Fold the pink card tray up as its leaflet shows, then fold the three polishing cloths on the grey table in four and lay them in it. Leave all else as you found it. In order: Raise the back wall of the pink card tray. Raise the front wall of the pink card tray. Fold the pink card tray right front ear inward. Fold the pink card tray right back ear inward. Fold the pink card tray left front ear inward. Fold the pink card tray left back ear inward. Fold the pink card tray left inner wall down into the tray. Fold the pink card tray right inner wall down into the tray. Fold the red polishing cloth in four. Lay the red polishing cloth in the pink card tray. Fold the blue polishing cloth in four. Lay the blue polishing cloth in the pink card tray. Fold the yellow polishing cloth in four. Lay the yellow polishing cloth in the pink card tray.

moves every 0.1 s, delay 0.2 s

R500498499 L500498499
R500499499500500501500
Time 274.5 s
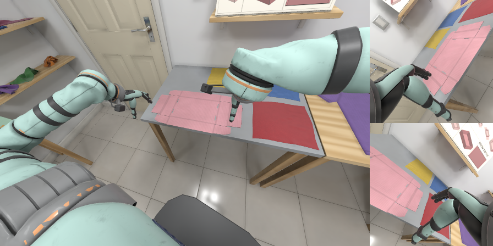C553 R531578311500600500551500586081t513490603i518589604m503590605e580514251 L443594335500600500448500414081t513510603i518411604m503411605e372564272 E531543

R497501498500500503500
R492503498499501508500e502506502
R487506497498502513500e504508502
R481507497497502519500e505510502
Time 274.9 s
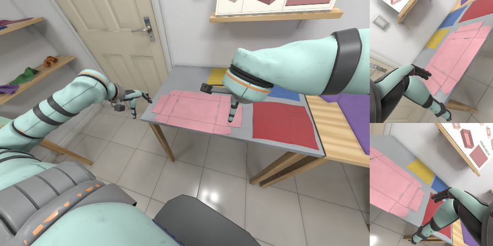C553 R530578311496600499552502586081t513490603i518589604m503590605e580514252 L443593335500600500448500414081t513510603i518411604m503411605e372564272 E531543

R475507496496503525500e509515502
R469505496495505530500e512520502
R465501496493508536500e512522502
R462494497491511542500e514526501
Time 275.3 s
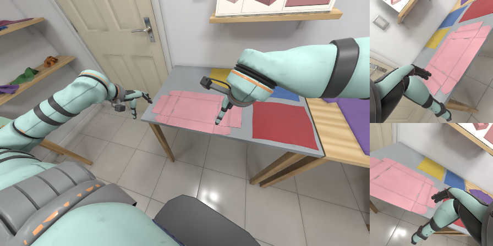C553 R519582310466594495551523583081t513490603i518589604m503590605e583519252 L443594335500600500448500414081t513510603i518411604m503411605e372564272 E531543

R461484499489514548500e514527500
R465473503486518553500e516531498
R473462509483521557500e518535496
R485453516479524562500e516537495
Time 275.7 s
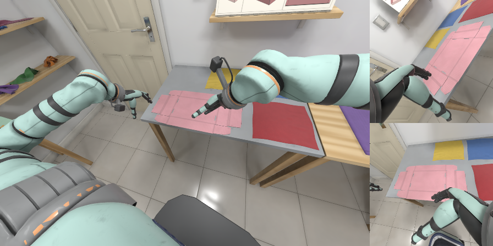C553 R500577310415552496536564567081t513490603i518589604m503590605e588528253 L443593335500600500448500414081t513510603i518411604m503411605e372564272 E531543

R499446522474526566500e515539494
R516443528468528571500e513540493
R533448532461527576500
R545459533455524579500
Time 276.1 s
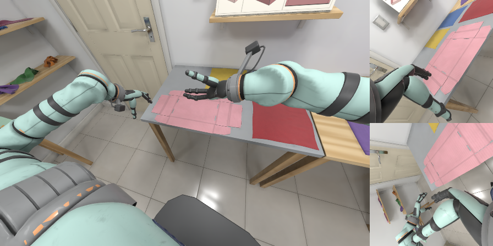C553 R495553320410467529478591534081t513490603i518589604m503590605e594542251 L442593335500600500448500414081t513510603i518411604m503411605e372564272 E531543

R551478532453520579500
R552497529453517579500e496542497
R552515524454517577500e494538497
R552531517456518575500e493533496
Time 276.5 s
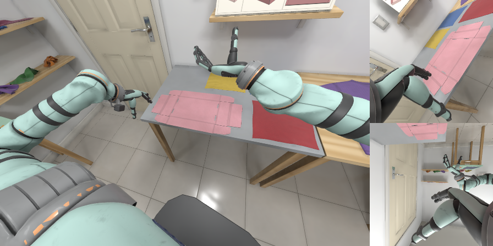C553 R517538337493448585404527509081t513490603i518589604m503590605e597556248 L442593335500600500448500414081t513510603i518411604m503411605e372564272 E531543

R549544509458520571500e493531495
R543553500460522566500e493529495
R536560490462524560500e493527494
R529560481464526553500e493525493
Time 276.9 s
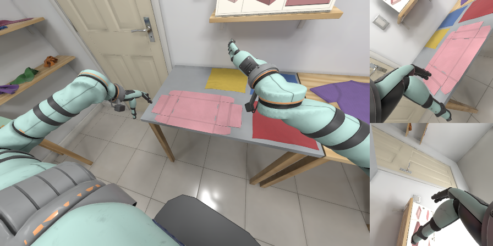C553 R541557344535531588432443547081t513490603i518589604m503590605e595571246 L442594335500600500448500414081t513510603i518411604m503411605e372564272 E531543

R524556474465526545500e494523493
R523551469468525535500e495521492
R525543468471524526500e497518491
R529535469475522517500e498514491
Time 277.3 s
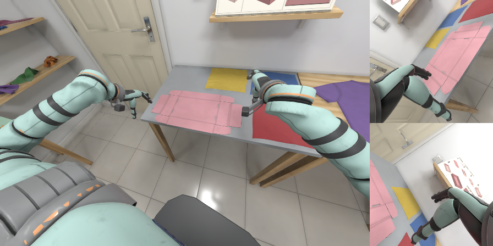C553 R553584334513589545503455589081t513490603i518589604m503590605e593582242 L442593335500600500448500414081t513510603i518411604m503411605e372564272 E531543

R530528471478519510500e499512491
R529522474482515506500e500509492
R526517477485512503500e501507493
R523513481488510501500e501506495
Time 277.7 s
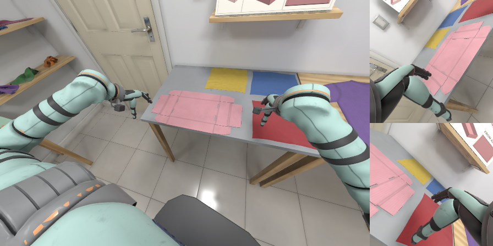C553 R564600320498599510538492592081t513490603i518589604m503590605e593589238 L442594335500600500448500414081t513510603i518411604m503411605e372564272 E531543

R518509485491507500500e500504496
R512505489494505500500e500502498
R506501494497503500500e500500499
R502500497e499500501
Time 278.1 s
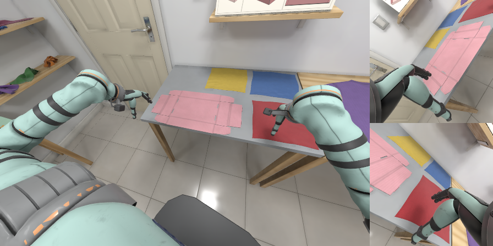C553 R573606312495600494550507586081t513490603i518589604m503590605e593592234 L442593335500600500448500414081t513510603i518411604m503411605e372564272 E531543

hold
hold
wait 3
R500497498
R500497497
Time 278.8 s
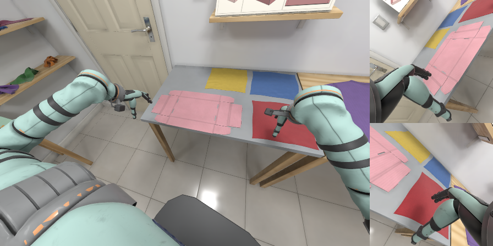C553 R574607312496600493551509585081t513490603i518589604m503590605e593593234 L442594335500600500448500414081t513510603i518411604m503411605e372564272 E531543

hold
hold
R501498499
B503503502
B509511508
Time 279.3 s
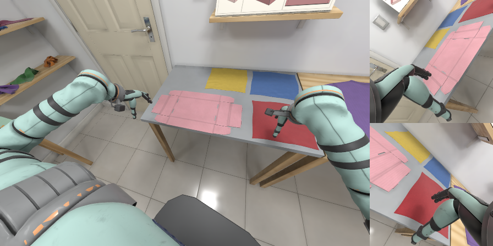C553 R574606311496600493551508585081t513490603i518589604m503590605e594593234 L442594335500600500448500414081t513510603i518411604m503411605e372564272 E531543

B518520516
L498502503 B526530523
B532538529
B537543533
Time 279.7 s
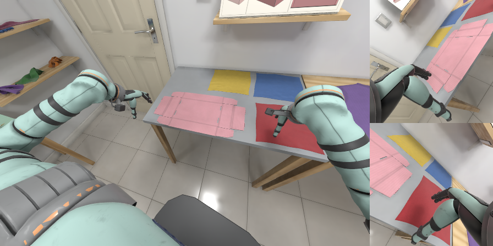C553 R574606312495600493551508585081t513490603i518589604m503590605e593593236 L442593336500600500448500414081t513510603i518411604m503411605e371564275 E531543

B539546535
B538546535
B536543533
B532537529
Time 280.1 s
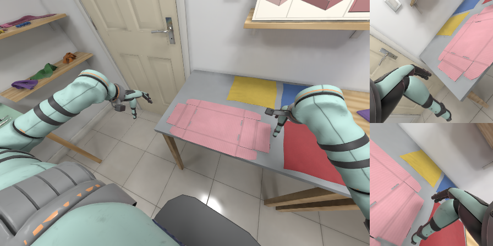C553 R574606311495600493551509585081t513490603i518589604m503590605e593592234 L442594335500600500448500414081t513510603i518411604m503411605e371564272 E531543

B525530523
B518521516
B509510508
hold
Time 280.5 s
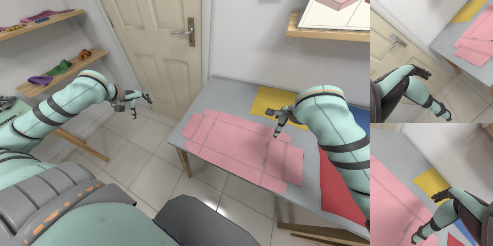C554 R574606310496600492551509585081t513490603i518589604m503590605e594592232 L443594334500600499448500414081t513510603i518411604m503411605e372564270 E531543

hold
hold
hold
hold
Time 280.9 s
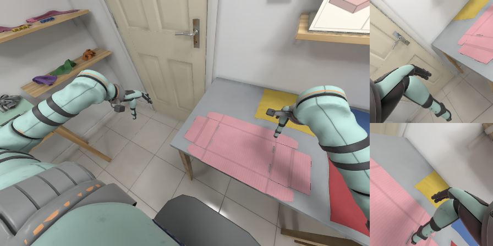C553 R574606311496600493552508585081t513490603i518589604m503590605e594593233 L443593334500600500448500414081t513510603i518411604m503411605e371564272 E531543

hold
hold
hold
hold
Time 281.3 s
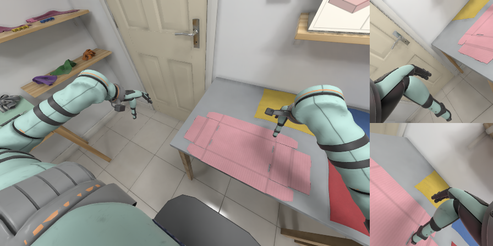C553 R574606311496600493551509585081t513490603i518589604m503590605e594592233 L443594335500600500448500414081t513510603i518411604m503411605e372564272 E531543

hold
E488501
E461503
E429505
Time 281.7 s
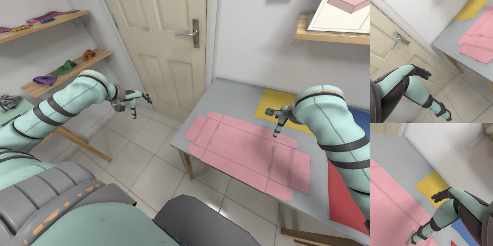C553 R574606311496600493551508585081t513490603i518589604m503590605e594593234 L442594335500600500448500414081t513510603i518411604m503411605e372564272 E531543

E405507
E399507
E416506
E448504
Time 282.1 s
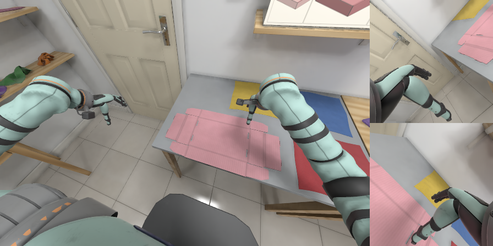C556 R551605327497600492530508595081t513490603i518589604m503590605e588592257 L417593319500600500470500404081t513510603i518411604m503411605e364563241 E517544

hold
hold
hold
hold
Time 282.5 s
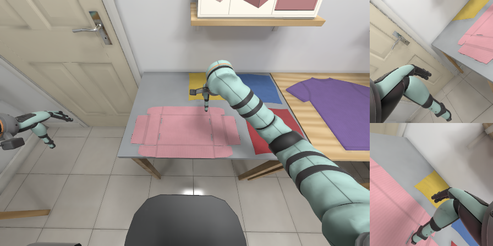C558 R520605338500600492502508600081t513490603i518589604m503590605e575591281 L394592293500600500498500400081t513510603i518411604m503411605e364562203 E501545

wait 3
Ri499500500m500493500
Ri497500500m500474495
Ri496500500m501455478
Ri496500500m502457461
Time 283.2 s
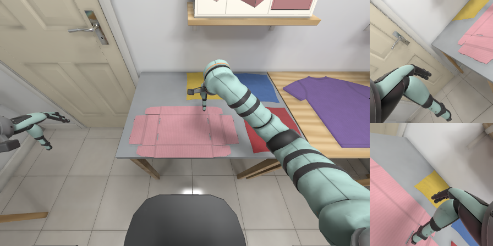C558 R519605339500600492501508600081t513490603i517589604m503585605e575591282 L393592292500600500499500400081t513510603i518411604m503411605e364562202 E500545

Ri498500500m500475465
hold
Rm501498494
Rm501499497
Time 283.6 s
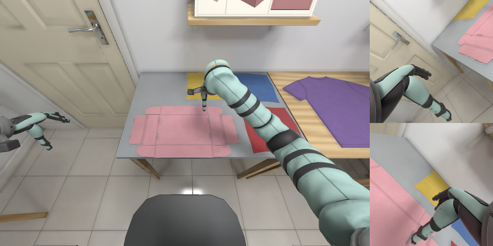C558 R519605339500600492501508600061t513490603i513588604m505537567e575591282 L393592292500600500499500400081t513510603i518411604m503411605e364562202 E500545

Rt500503501i500497501 L502498499
R501499499t500508501i499492501 L505498501500501500500
R501500500t500511497i499489496 L509498503500503500500
R500501501t500512492i500488490 L516499506500505500500
R500501501499500500500t500511487i500489487 L524499510500507500500
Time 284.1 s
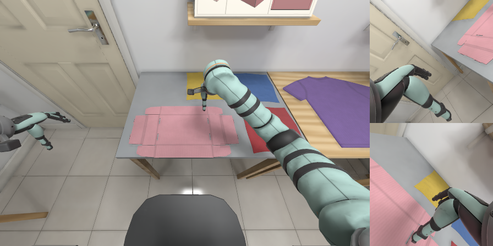C558 R519605339500600492501508600055t513493604i513585605m506536563e575591282 L394592293500600500499500400081t513510603i518411604m503411605e364562203 E500545

R500502501t500510489i500491491 L531499514500510500500
R500503502t499504498i500498500 L537500517501513500500
R500504503499500500500t500512498i501489498m500500498 L541501517501514499500
R500505503t500502498i500498498m500501500 L543502517500515499500e502466543
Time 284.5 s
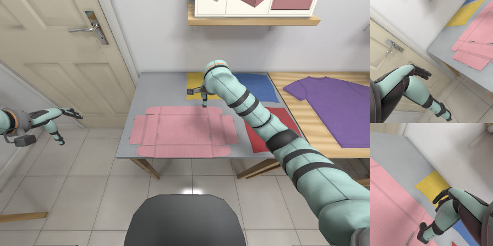C558 R518606340500600491501509600030t513509592i513568592m506536563e574591282 L406593298500600499485499401081t513510603i518411604m503411605e362554215 E500545

R500504502499500500500t501508497i501493497m500500499 L538502515500514499500e505471540
R500503502t500497498i500504499m500500501e498501500 L533502514501512499500e504504535
R499503502499500501500 L534504513501513499500e505536537
R498504502 L538505514501515499500
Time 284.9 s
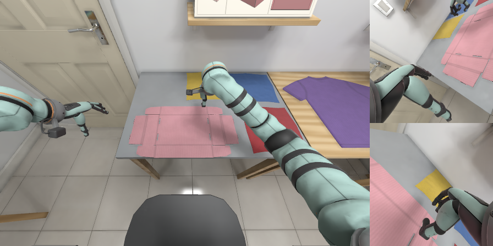C558 R518608341500599489501511599022t513515591i513563591m506537562e573591282 L421594304499600499467499406081t513510603i518411604m503410605e363543228 E500545

R499505503499500500500 L539507513501516499500
R500504503 L538507512501515500500
R501504503499500500500 L537508511500515500500
R500504502 L536509510500515499500
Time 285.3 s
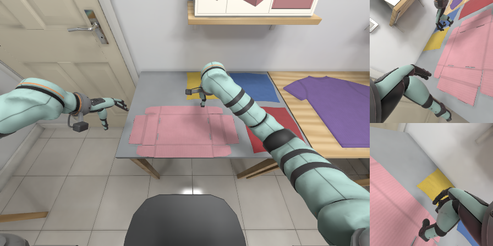C558 R517611342500599487501513599026t513513590i513566591m506536562e572591282 L436597311500600500448500415081t513510603i518411604m503410605e367558244 E500545

R499504502499500500500 L534510508501515499500
R500504503 L532510507501515500500
R499504503499500500500 L531511506501515500500
R499505503 L531512505500515499500
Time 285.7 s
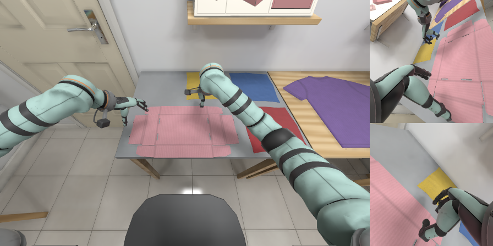C558 R517613344500599486501514599026t513512590i513566591m506536562e571591282 L452602315500600499430499429081t513510603i518411604m503410605e375570258 E500545

R499505503499499501500 L530513504500515499500
R499504502 L529513503501514500500e525519515
R500504502499500500500 L528516502501513500500e525520513
R500504503 L529520500500513500500
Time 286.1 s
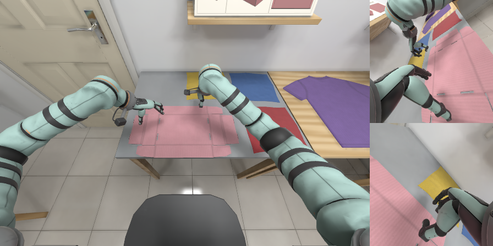C558 R516616346500599484501516599027t513512590i513566591m506536562e570591282 L465608318500600499415500447081t513510603i518411604m503410605e385577267 E500545

R499504503499500500500 L527526499500512500500
R499504503 L525531499501512500500
R499504503499500500500 L517528498501509499500
R499504502 L508519499501505499500
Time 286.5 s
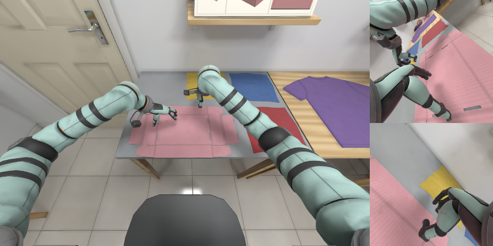C558 R515619347500598482500518598027t513512590i513566591m506536562e568591283 L477618319499600499406499465081t513510603i518411604m503410605e396586272 E500545

R498504502 L502513499
R499504502499500500500 L500508498500501500500
R500502502 L500504499
R500502502 L500503499
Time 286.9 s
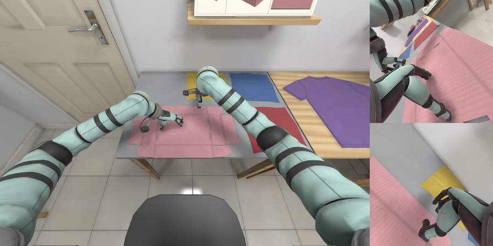C558 R515621349500598481500519598027t513512590i513566591m506536562e567591283 L482628319500600500403500474081t513510603i518411604m503410605e400592272 E500545

R500501501 L500503499
R500500500
hold
R501499500
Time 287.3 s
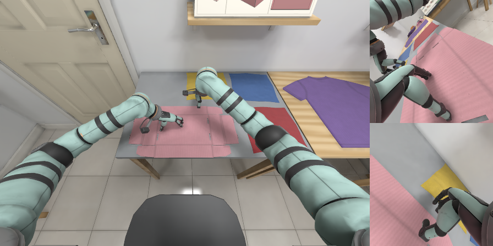C558 R515623350500598480500520598027t513512590i513566591m506536562e566590284 L482629319501600500403501475081t513510603i518411604m503410605e401592272 E500545

hold
Lm500500501
hold
R500501499499500500500
R499505499
R499509499498500500500 Lm500499501
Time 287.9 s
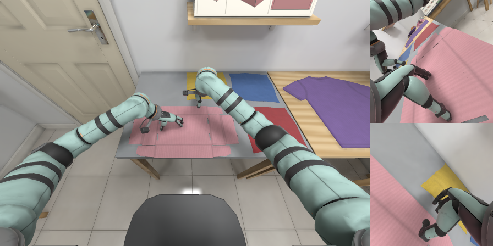C558 R515623351500598480500520598027t513512590i513566591m506536562e566590284 L482629319502600500403502475081t513511603i518411604m503411605e401593271 E500545

R499512499498500500500
R498511499498500501500
R499509499 Lm500499501
R501506499
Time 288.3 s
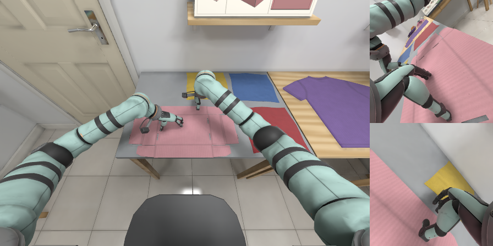C558 R514628350500597477500523597027t513512590i513566591m506536562e565591284 L482629319502600501403502475081t513511603i518411604m503411605e401593272 E500545

R501504498
R501502497
R501499497
R501498496
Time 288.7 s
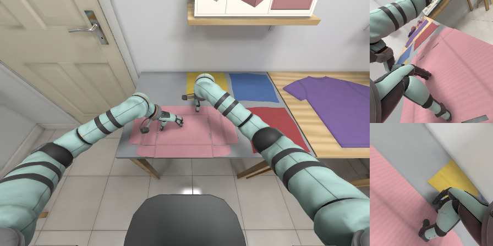C558 R513631350499597476500524597027t513512590i513566591m506536562e564592283 L482629319502600501403502475081t513511603i518411604m503411605e401593271 E500545

R501498495
R501499495
hold
R500499498
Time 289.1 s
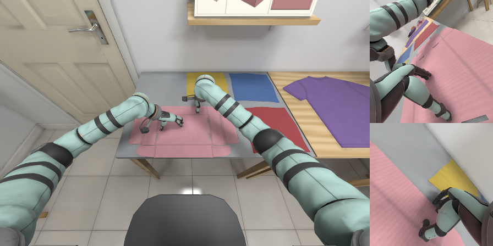C558 R514631348499597476500524597027t513512590i513566591m506536562e565593282 L482629319502600501403502475081t513511603i518411604m503411605e401593271 E500545

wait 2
R501498498 Lm500498501
R501497498i500498500
R501496499i500497500
R500495499 Lm500498500
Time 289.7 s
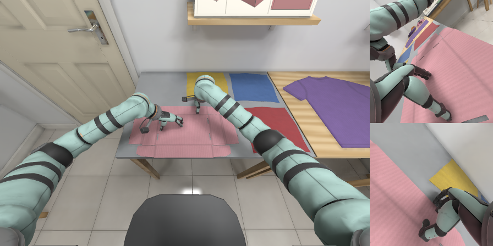C558 R514631347499597476500524597028t513512590i513569591m506536562e565594282 L482629319502600501403502475081t513511603i518411604m504411606e401593271 E500545

R500494499i500496500
R501494499i500498500
R501494499i500501500
R501494498
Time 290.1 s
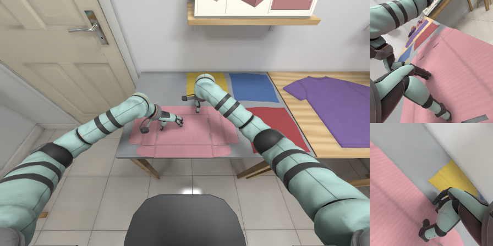C558 R513629347499597476500524597026t513512590i513565591m506536562e565593282 L482629319502600501403502475081t513511603i518411604m504410605e401593271 E500545

R501493498
R501492498
R501492497
R501493497
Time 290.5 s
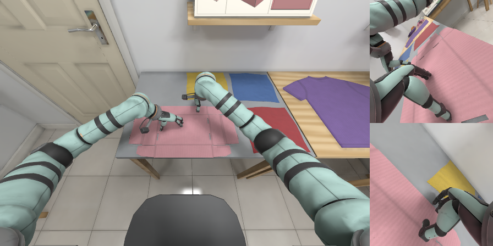C558 R514627347499597476500524597027t513512590i513566591m506536562e566593282 L482629319502600501403502475081t513511603i518411604m504410605e401593271 E500545

R501493497 Lm500498500
R501494497
R500494497
R501495497
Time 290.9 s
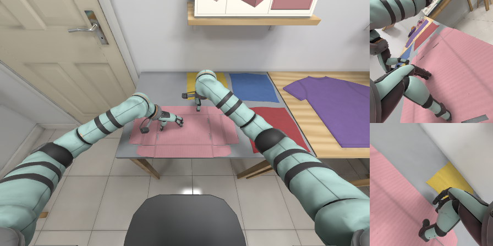C558 R514624346499597476500524597027t513512590i513566591m506536562e566593283 L482629319502600501403502475081t513511603i518411604m504410605e401593271 E500545

R501497498
hold
hold
hold
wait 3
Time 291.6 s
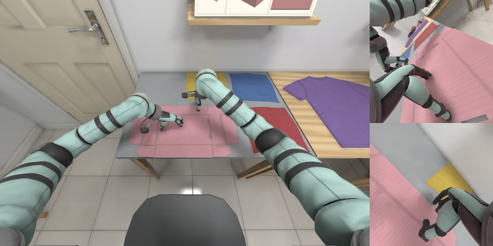C558 R514623345499597476500524597027t513512590i513566591m506536562e566593282 L482629319502600501403502475081t513511603i518411604m504410605e401593271 E500545

R501499500 L501501499499499502500
R501499501501499500500 L501499499499498502500
R501499501502499500500 L500496498499497502500
R501499501502499500500 L500493497500495501500
R501499502503499500500 L500492496500492501500m500501500
R500498502504499500500 L500495496500489501500
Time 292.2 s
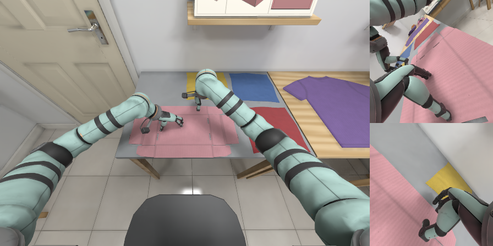C558 R513623345500597477500523597027t513512590i513566591m506536562e567593282 L482629318501600500404501472081t513511603i518411604m504409605e400592271 E500545

R501499502504499500500 L501497496500487500500m500502500
R501500502503499500500 L501498495500486500500
R501499502503499500500 L500498494500486500500
R500499502504499501500 L500499494500486500500e502509493
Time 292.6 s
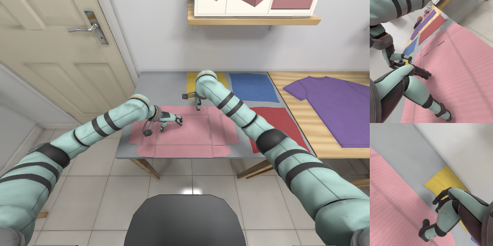C558 R514623347500598482498518598027t513512590i513566591m506536562e567593282 L482627317500600500410500457081t513510603i518411604m504410605e399592270 E500545

R501499502504498500500 L500499494500485500500
R501499503504498500500 L501498494500485500500
R501499503504499500500 L501499494500486500500
R501500502503499500500 L500499495500486500500
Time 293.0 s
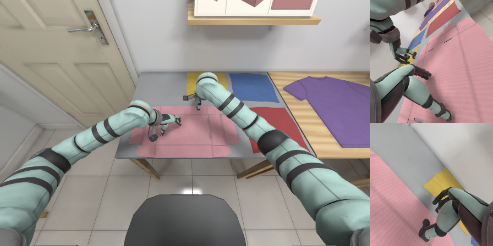C558 R514624349500599487496513599027t513512590i513566591m506536562e569593281 L482627315500600500421500438081t513510603i518411604m504410605e399595267 E500545

R501499502503499501500 L500499496500485501500
R501499503504499501500 L500499496500486501500
R501499503504499500500 L501500496501490500500
R500499502504499500500 L501502497501493500500
